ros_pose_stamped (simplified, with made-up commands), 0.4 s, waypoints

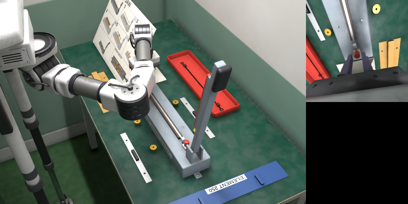R 604 81 99, 0 0 -100, -99 -16 0, 27. Base. Camera 359 -1028 1055, 17 71 -69, 96 -27 -3
pose: {position: {x: 0.6037, y: 0.0805, z: 0.0994}, orientation: {x: -0.763, y: 0.647, z: 0.001, w: 0.002}}
gripper: {position: 0.0269}
base: {forward: 0.0000, left: 0.0000, turn_left: 0.000}

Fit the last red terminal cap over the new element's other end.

pose: {position: {x: 0.6035, y: 0.0794, z: 0.0933}, orientation: {x: -0.761, y: 0.648, z: 0.001, w: 0.001}}
gripper: {position: 0.0089}
